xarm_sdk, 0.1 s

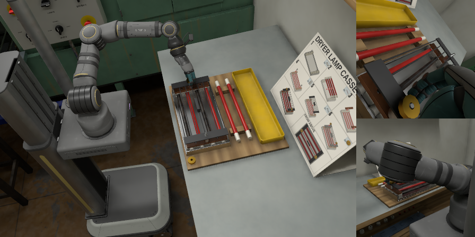R 458 120 98, -1 1 -100, 31 -95 -1, 35, tips 13 15 105, 20 63 106, 5 63 105. Base. Camera 460 -816 1009, -6 63 -78, 99 -8 -13
arm.set_servo_cartesian([458.0, 120.2, 98.4, -179.2, 0.5, 18.2])
arm.set_gripper_position(372)
arm.move_thumb(13.0, 15.0, 104.7)
arm.move_index(20.1, 62.8, 105.6)
arm.move_middle(5.0, 63.0, 105.4)
base.move(0.0, 0.0, 0.0)

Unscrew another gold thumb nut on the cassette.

arm.set_servo_cartesian([458.9, 119.2, 99.1, -180.0, 0.2, -8.3])
arm.set_gripper_position(254)
arm.move_thumb(13.0, 20.9, 104.7)
arm.move_index(20.1, 56.5, 105.6)
arm.move_middle(5.0, 57.7, 105.4)
base.move(0.2, -0.1, 0.0)
